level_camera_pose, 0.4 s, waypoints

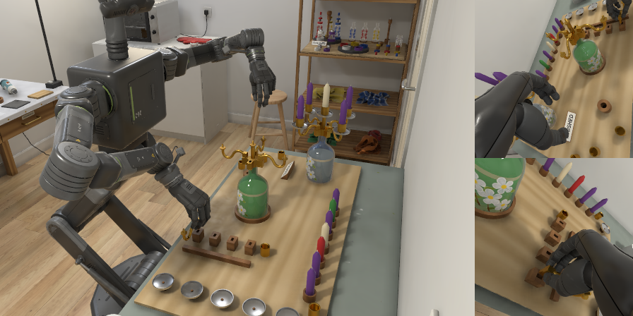R -128 727 962, 0 100 0, 93 0 -36, 5, tips 16 37 124, 21 59 125, 3 55 125, -13 54 122, -28 53 109. L 66 514 1369, 0 100 0, -33 0 94, 47, tips 14 -16 124, 24 -78 125, 6 -77 125, -10 -40 66, -21 -39 60. Base. Camera 1571, -1 48 88, 100 2 0
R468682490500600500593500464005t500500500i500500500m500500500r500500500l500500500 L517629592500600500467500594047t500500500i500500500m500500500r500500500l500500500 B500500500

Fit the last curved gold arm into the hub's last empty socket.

R489650503499600500595500467000t500524490i499487495m501495498r501497499 L517629592500600500467500594046r500499499
